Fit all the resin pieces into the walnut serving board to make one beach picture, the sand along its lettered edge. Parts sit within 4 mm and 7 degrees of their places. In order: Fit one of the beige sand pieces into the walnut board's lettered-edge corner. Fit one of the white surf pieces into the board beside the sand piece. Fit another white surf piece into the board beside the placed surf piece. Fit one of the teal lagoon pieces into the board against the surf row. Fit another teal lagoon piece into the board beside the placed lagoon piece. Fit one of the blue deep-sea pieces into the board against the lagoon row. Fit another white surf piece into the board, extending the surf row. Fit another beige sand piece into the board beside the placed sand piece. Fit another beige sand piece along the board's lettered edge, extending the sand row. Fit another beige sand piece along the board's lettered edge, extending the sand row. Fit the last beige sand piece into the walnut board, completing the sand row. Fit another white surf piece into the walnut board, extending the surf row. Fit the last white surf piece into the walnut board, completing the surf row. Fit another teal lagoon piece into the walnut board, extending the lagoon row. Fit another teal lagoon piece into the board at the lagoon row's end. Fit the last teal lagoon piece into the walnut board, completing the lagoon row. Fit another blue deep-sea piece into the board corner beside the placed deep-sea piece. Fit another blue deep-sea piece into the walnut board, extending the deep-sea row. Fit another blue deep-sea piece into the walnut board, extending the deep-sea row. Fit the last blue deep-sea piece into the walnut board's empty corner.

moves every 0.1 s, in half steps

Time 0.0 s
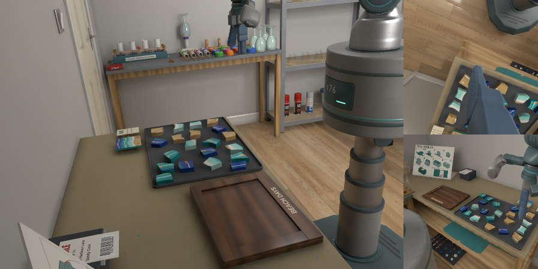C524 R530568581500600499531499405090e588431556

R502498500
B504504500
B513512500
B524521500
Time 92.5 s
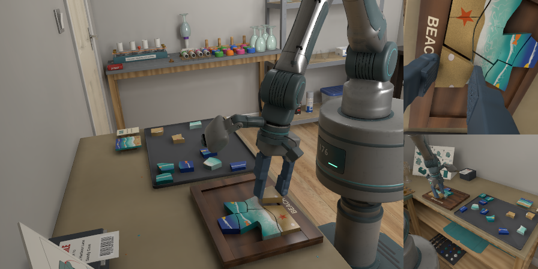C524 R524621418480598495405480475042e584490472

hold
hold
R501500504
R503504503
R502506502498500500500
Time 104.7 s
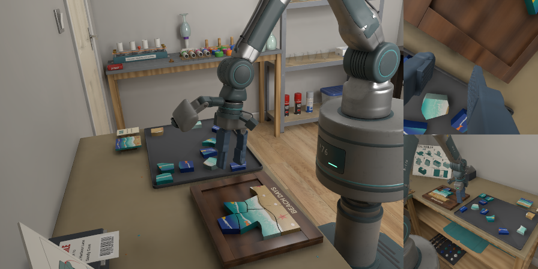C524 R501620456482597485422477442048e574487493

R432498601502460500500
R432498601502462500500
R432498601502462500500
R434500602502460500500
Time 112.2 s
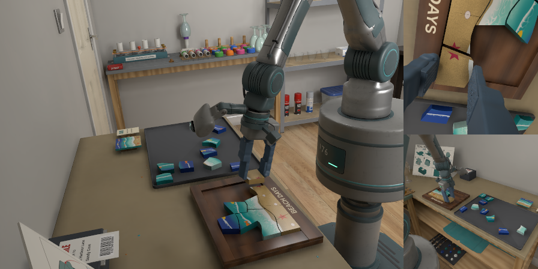C524 R517621441481598495406480473042e581486484

R500500502
R503504503498500500500
R503506503
R503508503
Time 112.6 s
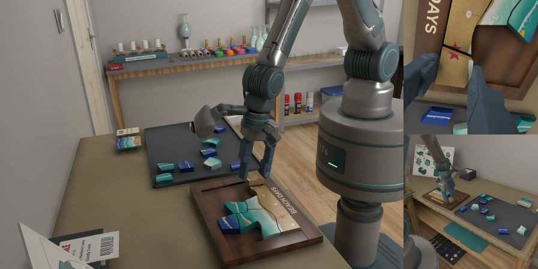C524 R517622441480598494406480474042e580486484

R500508500
R502508500
R502506500
R502508502
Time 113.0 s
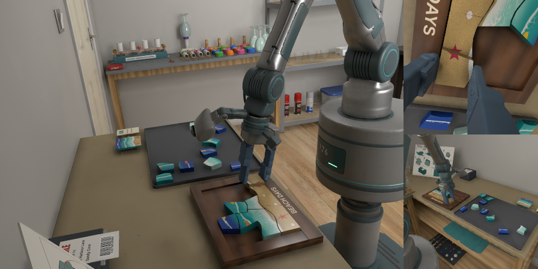C524 R517625441480598494406480474042e579488483

R500508502
R500504502
R500500502500500500510
hold
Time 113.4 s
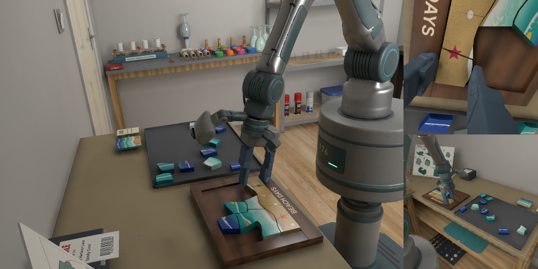C524 R517626441480598494406480474050e578488482

hold
hold
hold
R500498502498500500493
hold
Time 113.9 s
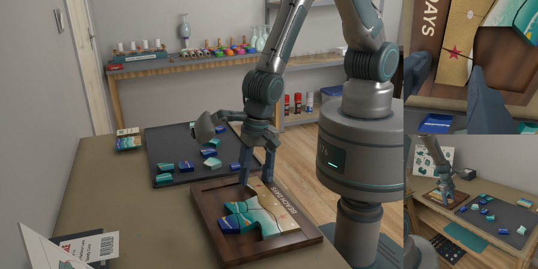C524 R517626441481598494406480474052e578488482

hold
hold
R502498502
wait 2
R500494502
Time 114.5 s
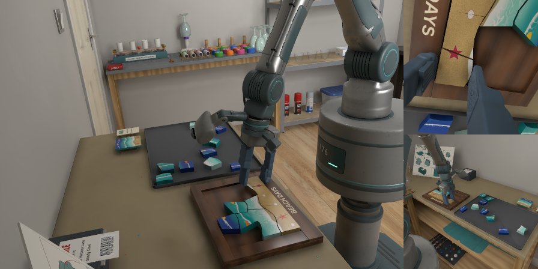C524 R517626441481598494406480474045e578488482

R500482502
R499470504500500500507
R492470512500494500500
R483480526502486500500
